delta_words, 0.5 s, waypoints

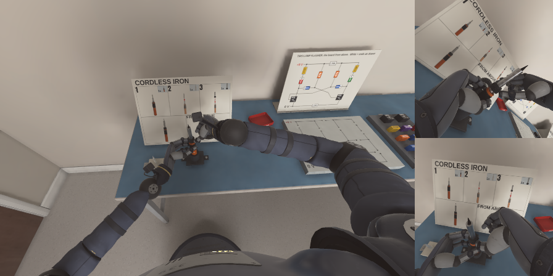R -41 484 384, -54 84 5, 7 -1 100, 20, tips 14 21 125, 15 69 125, 6 44 74, -10 41 66, -22 39 59. L -60 530 370, 92 1 40, 40 0 -92, 17, tips 15 -31 124, 21 -62 125, 4 -63 125, -12 -64 121, -27 -58 108. Base. Head -8 53. Camera 641, 0 80 61, 100 0 0

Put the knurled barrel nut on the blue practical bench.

R left 18 near 16 tipaway 0 close 3t501503499i500500500m500499500r500500499l501500500 L left 3 near 2 tipaway 0 close 15t503469487i499517493m500509496r500504499l500500500 B500500500 E500499
